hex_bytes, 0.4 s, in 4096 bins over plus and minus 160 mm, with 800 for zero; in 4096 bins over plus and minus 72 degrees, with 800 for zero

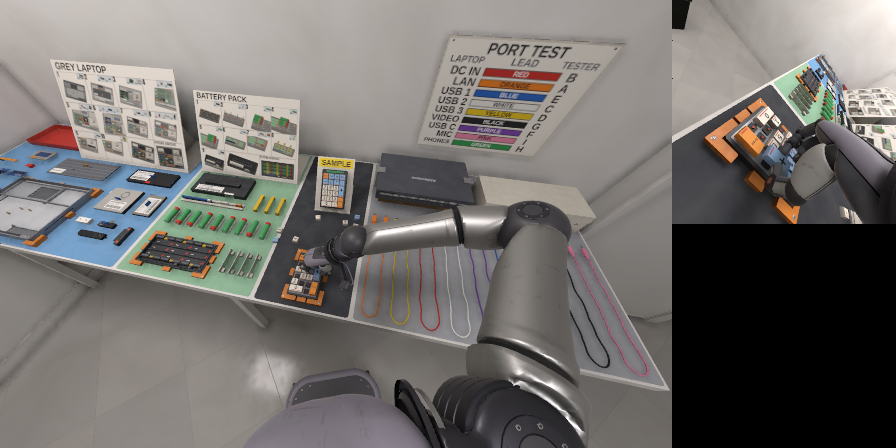R -55 583 278, 0 100 0, -98 0 22, 7, tips 14 25 91, 16 50 92, 5 37 56, -8 35 50. Base. Head -8 52. Camera 619, 0 79 61, 100 0 0

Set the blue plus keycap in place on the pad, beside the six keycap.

7FC803872800800800FFF800800800800800800800800800800800800800800800800800
